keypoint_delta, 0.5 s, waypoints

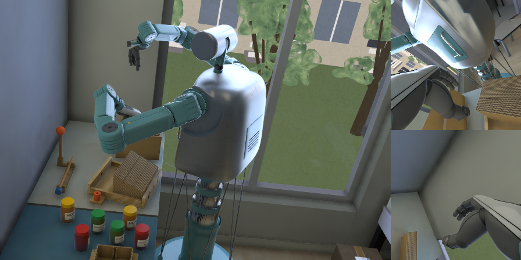R -179 750 1996, 6 100 1, -45 2 89, 53, tips 15 13 125, 21 81 125, 4 81 125. L -133 931 1684, 12 99 9, -89 15 -43, 56, tips 15 -11 124, 21 -82 125, 4 -82 125. Base. Camera 1941, 7 46 88, 99 -14 0

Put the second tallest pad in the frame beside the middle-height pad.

R500500500502500496498500504t500500500i500500500m500500500 L518521581505496460452506533t500500500i500501500m500500500 B500500500
